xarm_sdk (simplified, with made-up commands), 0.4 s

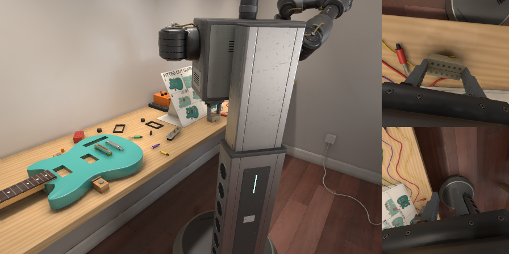R 400 -350 310, 0 0 -100, -74 -67 0, 28. L 383 -17 29, -1 0 -100, -52 85 0, 67. Base. Camera -840 408 560, 88 -21 -43, -22 -97 3
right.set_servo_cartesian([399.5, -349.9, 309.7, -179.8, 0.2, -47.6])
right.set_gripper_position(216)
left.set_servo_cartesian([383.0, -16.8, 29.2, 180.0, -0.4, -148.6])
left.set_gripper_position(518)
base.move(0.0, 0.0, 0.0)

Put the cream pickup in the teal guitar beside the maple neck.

right.set_servo_cartesian([399.5, -349.7, 309.8, -179.8, 0.2, -47.6])
left.set_servo_cartesian([382.3, -15.9, 75.8, 180.0, -0.4, -148.6])
left.set_gripper_position(445)
